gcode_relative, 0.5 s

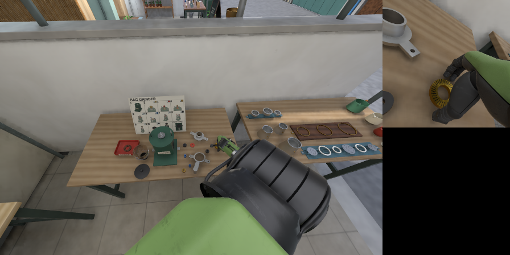R 339 -521 14, 0 0 -100, 64 -77 0, 72, tips 14 3 124, 24 90 125, 6 90 125, -10 40 66. Base. Head -40 53. Camera 106 -47 893, 46 -39 -80, -64 -77 0

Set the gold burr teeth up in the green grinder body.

G91 G1 X0.0 Y0.0 Z0.0 A0.0 B0.0 C0.0 S36.3
M100 (thumb) 0.7 10.6 0.1
M100 (index) -0.1 -11.7 0.1
M100 (middle) 0.1 -9.6 0.7
